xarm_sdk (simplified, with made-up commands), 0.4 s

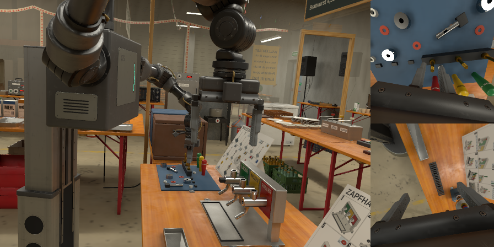R 437 -360 1170, 0 0 -100, 99 17 0, 110. L 310 615 856, 0 0 -100, 11 99 0, 29. Base. Camera 409 -989 1287, -8 99 -15, 99 9 7
right.set_servo_cartesian([437.0, -360.2, 1169.7, -180.0, -0.2, 99.8])
right.set_gripper_position(850)
left.set_servo_cartesian([310.3, 614.7, 856.5, -179.7, -0.2, 173.7])
left.set_gripper_position(222)
base.move(0.0, 0.0, 0.0)

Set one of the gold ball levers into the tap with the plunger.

right.set_servo_cartesian([436.7, -360.5, 1169.6, -180.0, -0.2, 99.8])
left.set_servo_cartesian([310.6, 614.8, 840.1, -179.8, 0.0, 173.8])
